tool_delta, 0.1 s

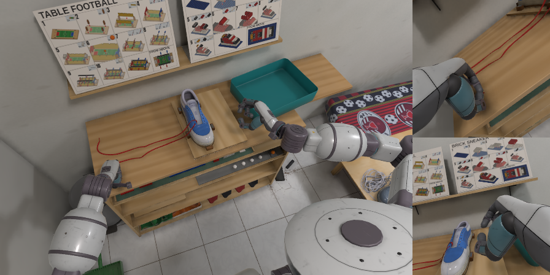R 137 866 670, -78 57 25, 0 -41 91, 6, tips 24 39 133, 27 77 135, 9 55 93. L -380 1048 462, -1 100 5, 24 5 -97, 0, tips 24 -50 133, 28 -65 135, 9 -54 81. Base. Camera 1826, 0 84 54, 100 0 0

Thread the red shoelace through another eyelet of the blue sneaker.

R500500501500500500501t500499500m499500500 L500501497499501500500t502490495i502509495m500499498 B500500500
